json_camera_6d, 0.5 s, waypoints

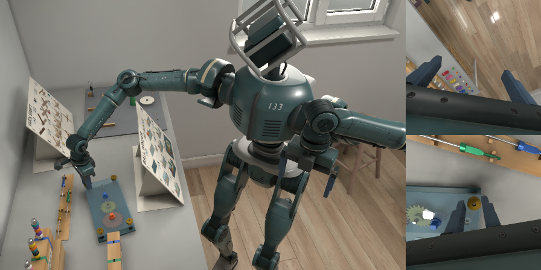R -464 195 1485, -2 78 63, -64 -49 59, 29. L 258 121 946, -1 78 63, 84 35 -41, 110. Base. Camera 1932, 2 -78 -63
{"right": {"position": [-0.464, 0.195, 1.485], "rotation": [-0.771, 0.385, -0.507, -0.637, -0.493, 0.593], "gripper": 0.029}, "left": {"position": [0.258, 0.121, 0.946], "rotation": [0.535, -0.523, 0.663, 0.845, 0.346, -0.409], "gripper": 0.110}, "base": [0.000, 0.000, 0.000]}

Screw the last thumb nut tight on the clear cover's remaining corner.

{"right": {"position": [-0.465, 0.195, 1.485], "rotation": [0.242, 0.616, -0.750, -0.970, 0.135, -0.202], "gripper": 0.029}, "left": {"position": [0.258, 0.120, 0.946], "rotation": [0.535, -0.523, 0.663, 0.845, 0.345, -0.409], "gripper": 0.110}, "base": [0.000, 0.000, 0.000]}
